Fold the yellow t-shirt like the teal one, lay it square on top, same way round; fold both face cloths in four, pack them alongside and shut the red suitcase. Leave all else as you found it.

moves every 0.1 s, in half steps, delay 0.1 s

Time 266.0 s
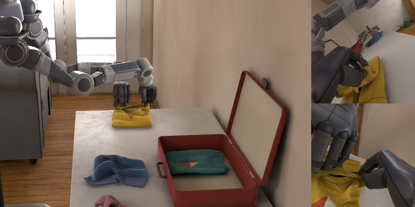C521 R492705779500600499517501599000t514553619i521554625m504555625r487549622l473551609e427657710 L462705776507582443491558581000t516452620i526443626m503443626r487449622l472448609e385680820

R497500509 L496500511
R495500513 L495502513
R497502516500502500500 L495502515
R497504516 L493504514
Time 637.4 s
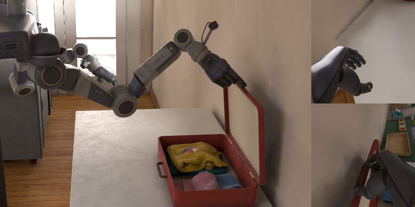C521 R570630636579561509512500401029t516516624i516575625m506545563r490543556l478542551e471656650 L451689760500600500400500503050t514485624i521421625m504420625r487421621l472418609e357675759

R456506491501500498500
R456508491
R456510491501500498500
R456512491
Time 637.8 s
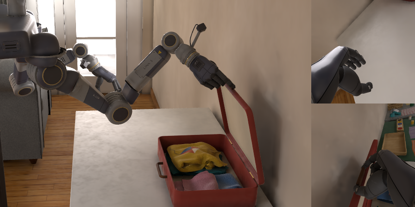C521 R562631635580560510512500401029t516516624i516575625m506545563r490543556l478542551e467661650 L451689760500600500400500503050t514485624i521421625m504420625r487421621l472418609e358675760

R456512491
R456514491501500498500
R458516492
R458518492
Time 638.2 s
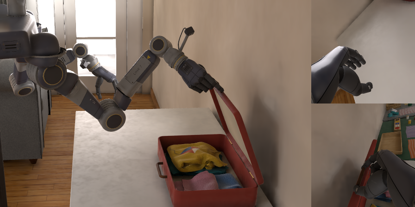C521 R551635634581558510512500401029t516516624i516575625m506545563r490543556l478542551e459669649 L451689760500600500400500503050t514485624i521421625m504420625r487421621l472418609e358675760

R458518492501502498500
R460520493
R461522491
R461522491500500500500
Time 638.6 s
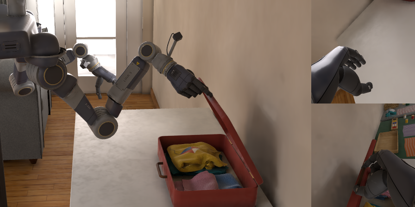C521 R542639633582557509512499401029t516516624i516575625m506545563r490543556l478542551e452676647 L451689760500600500400500503050t514485624i521421625m504420625r487421621l472418609e358675760

R463524491501500498500
R465526492
R465528492501500498500
R465528492
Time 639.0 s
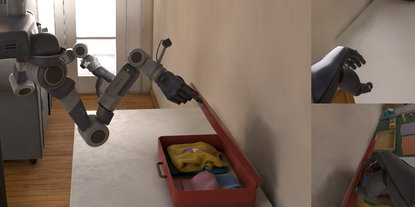C521 R534644632583556509512499401029t516516624i516575625m506545563r490543556l478542551e444682643 L451689760500600500400500503050t514485624i521421625m504420625r487421621l472418609e358675760

R467528493
R471528492
R475526493501500498500
R481520493
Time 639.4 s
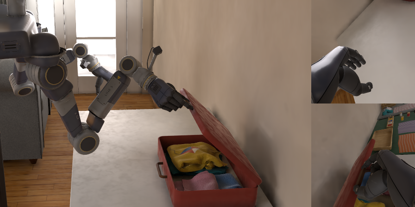C521 R527650631583555510512499401029t516516624i516575625m506545563r490543556l478542551e436687638 L451689760500600500400500503050t514485624i521421625m504420625r487421621l472418609e358675760

R487514495
R493508495
hold
hold
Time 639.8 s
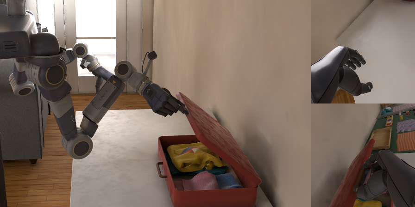C521 R525653631584554510512499401029t516516624i516575625m506545563r490543556l478542551e434688636 L451689760500600500400500503050t514485624i521421625m504420625r487421621l472418609e358675760

R498504495
R493508495
R487514495
R483520494501500498500
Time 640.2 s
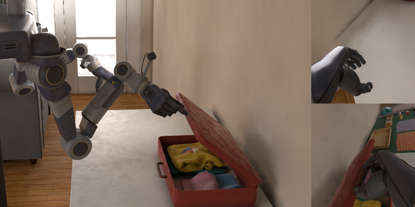C521 R524654631584554510512499401029t516516624i516575625m506545563r490543556l478542551e432689634 L451689760500600500400500503050t514485624i521421625m504420625r487421621l472418609e358675760

R481524493
R479528493
R479530493
R479530495503500499500
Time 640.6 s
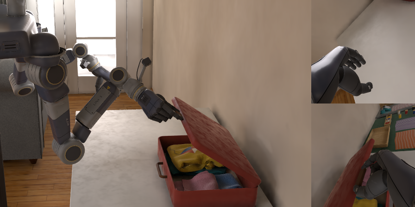C521 R520659630584553510512499401029t516516624i516574625m506545563r490543556l478542551e426691630 L451689760500600500400500503050t514485624i521421625m504420625r487421621l472418609e358675760

R481532493
R481532493501500498500
R483532494
R485534495
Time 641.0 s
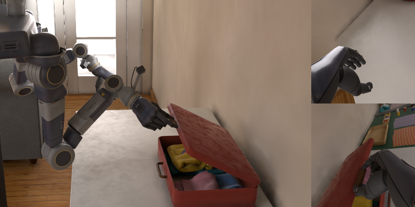C521 R515666630585552510512499401029t516516624i516574625m506545563r490543556l478542551e417692621 L451689760500600500400500503050t514485624i521421625m504420625r487421621l472418609e358675760

R485534495500500500500
R485536495501500498500
R487536495
R487536495
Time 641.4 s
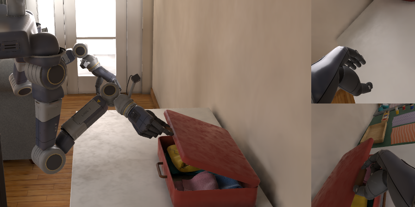C521 R512674629586550510512499401029t516516624i516574625m506545563r490543556l478542551e411692614 L451689760500600500400500503050t514485624i521421625m504420625r487421621l472418609e358675760

R489536496
R489536496501500498500
R491536495
R491536495
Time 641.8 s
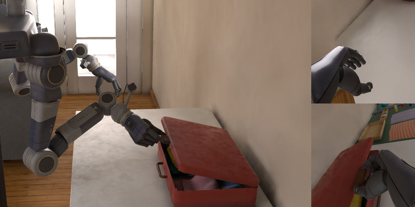C521 R509681629586549510512499401029t516516624i516574625m506545563r490543556l478542551e406691608 L451689760500600500400500503050t514485624i521421625m504420625r487421621l472418609e358675760

R493536495
R493536495501500498500
R495534496
R497530497
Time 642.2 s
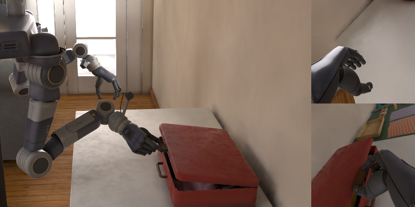C521 R507689629587548510512499401029t516516624i516574625m506545563r490543556l478542551e402690605 L451689760500600500400500503050t514485624i521421625m504420625r487421621l472418609e358675760

R497522497
R499516497
hold
hold
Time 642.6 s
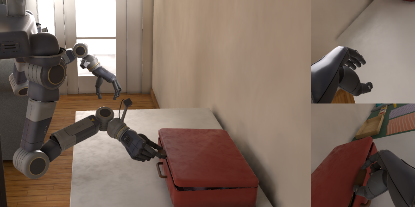C521 R507693629587548510512499401029t516516624i516574625m506545563r490543556l478542551e402690603 L451689760500600500400500503050t514485624i521421625m504420625r487421621l472418609e358675760

Rt504531492
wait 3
R501502496
R501504496
R501506498
R501508498501500498500
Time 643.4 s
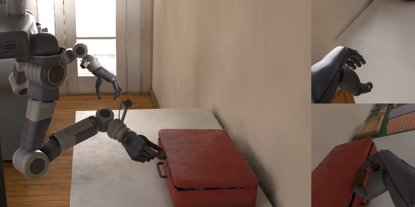C521 R507694629587548510512499401029t516516624i516574625m506545563r490543556l478542551e401690603 L451689760500600500400500503050t514485624i521421625m504420625r487421621l472418609e358675760

R503508497
R503506497
R501506498
R501508498
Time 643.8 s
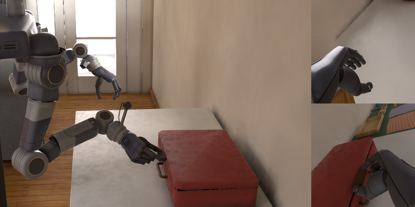C521 R507696629587547510512499401029t516516624i516574625m506545563r490543556l478542551e401690603 L451689760500600500400500503050t514485624i521421625m504420625r487421621l472418609e358675760

R501508498
R501506498
R503504499
R503504499
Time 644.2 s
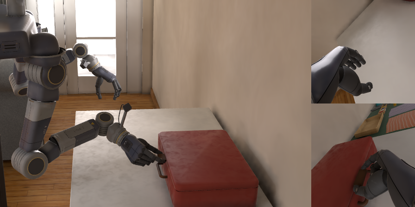C521 R507697629587547510512499401029t516516624i516574625m506545563r490543556l478542551e401690602 L451689760500600500400500503050t514485624i521421625m504420625r487421621l472418609e358675760

R501504498
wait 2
R501500498t501516498i500486498
Rt499500500i500499500
R501500498t500498500i500501500
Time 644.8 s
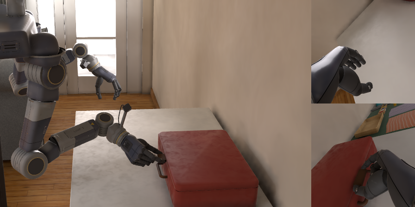C521 R507697629588547510512499401029t516515624i516575625m506545563r490543556l478542551e401690602 L451689760500600500400500503050t514485624i521421625m504420625r487421621l472418609e358675760

Rt501498500i501503500
Rt500497500i500503500
Rt500493500i500508500m500499503r500499502l500499501
Rt499487500i499515500m500500506r500500504l500498505
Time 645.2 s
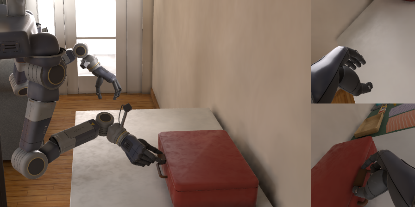C521 R507697629587548510512499401035t516512624i516578625m506545563r490543556l478542551e401690603 L451689760500600500400500503050t514485624i521421625m504420625r487421621l472418609e358675760

Rt499490500m500500506r500499504l500499504
Rm500500506r500497504l501498504
Rm500499505r500498504l501499504
Rm500499504r500499505l501499504
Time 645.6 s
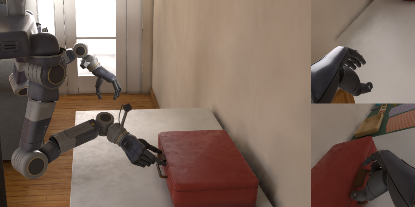C521 R507697629587548510512499401052t515501625i515592625m506544570r490541561l478540555e401690603 L451689760500600500400500503050t514485624i521421625m504420625r487421621l472418609e358675760

Rl500501503
Rt500501500l500500502
Rm500500501r500500501l500500501
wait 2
R496498499t500499500 Lt501502500i500499500m500499500r500499500l500499500
R494498498i500501500 Lt501503500i500497500m500497500r500497500l500497500
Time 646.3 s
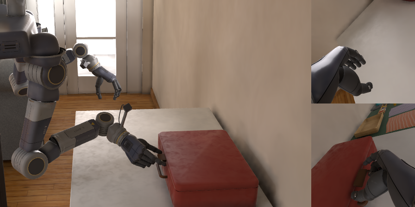C521 R507697629587548510512499401051t515501624i515592625m506543574r490540566l479539560e401690603 L451689760500600500400500503050t514485624i521421625m504420625r487421621l472418609e358675760

R492498497
R491498497t500498500i500503500 Lt500504500i500496500m500497500r500496500l500497500
R488496498t500498500 Lt500504500i500497500m500497500r500496500l500497500
R488494498t500497500i500503500 Lt500504500i500497500m500497500l500497500
